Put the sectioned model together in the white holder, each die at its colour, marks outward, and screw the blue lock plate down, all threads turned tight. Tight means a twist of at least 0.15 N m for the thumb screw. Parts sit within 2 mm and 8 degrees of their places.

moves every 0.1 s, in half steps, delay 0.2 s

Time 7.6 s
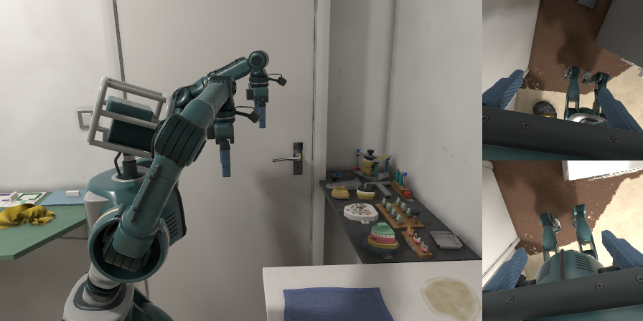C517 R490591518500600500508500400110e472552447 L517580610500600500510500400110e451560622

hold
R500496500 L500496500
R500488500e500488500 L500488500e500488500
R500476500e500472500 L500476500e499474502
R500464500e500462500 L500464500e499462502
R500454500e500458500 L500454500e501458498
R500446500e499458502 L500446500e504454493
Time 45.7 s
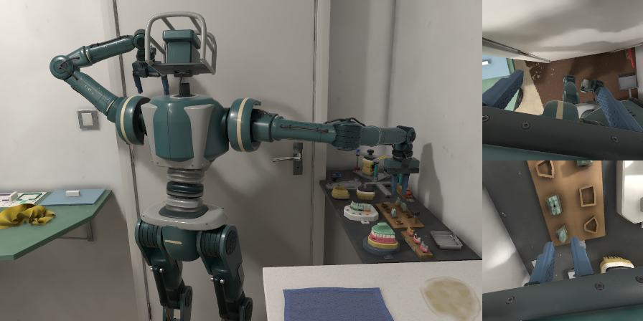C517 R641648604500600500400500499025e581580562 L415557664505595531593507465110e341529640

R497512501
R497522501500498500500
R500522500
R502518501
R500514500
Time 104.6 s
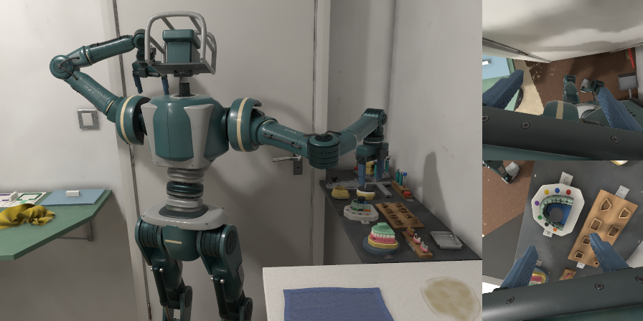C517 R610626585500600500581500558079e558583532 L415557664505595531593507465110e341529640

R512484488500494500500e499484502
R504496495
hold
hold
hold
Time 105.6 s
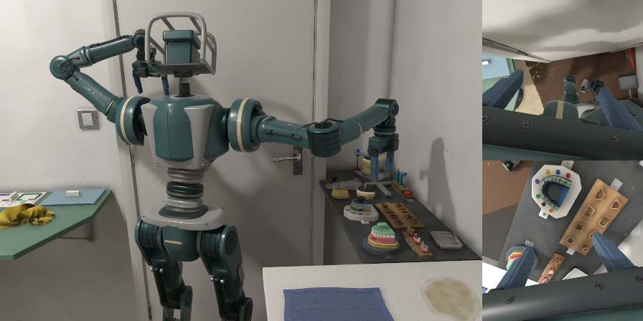C517 R615619579499600500574500567085e558575532 L415557664505595531593507465110e341529640

hold
hold
hold
hold
hold
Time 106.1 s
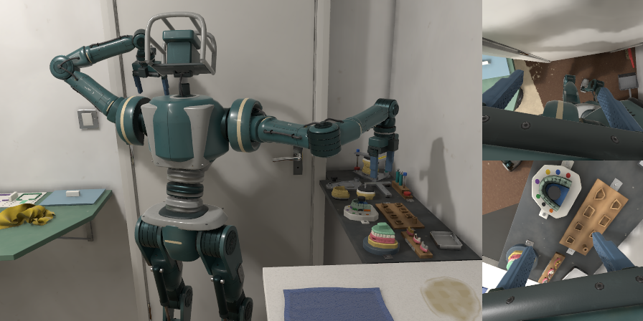C517 R615619579499600500574500567085e558575532 L415557664505595531593507465110e341529640

done
